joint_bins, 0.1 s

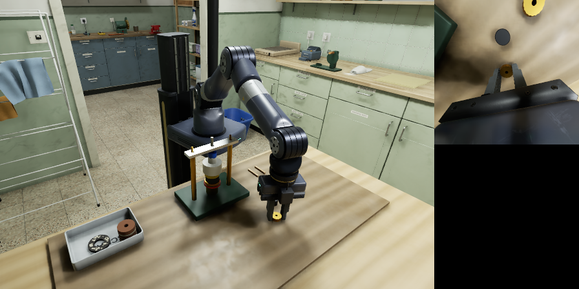R joints 28 62 44 0 75 12, 607 -297 848, -1 0 -100, 65 76 0, 27. Torso joints 436. Base. Camera 849 -804 1360, -59 65 -48, 73 68 1

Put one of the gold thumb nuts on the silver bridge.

128 126 127 128 131 128 38 128 128 128 128
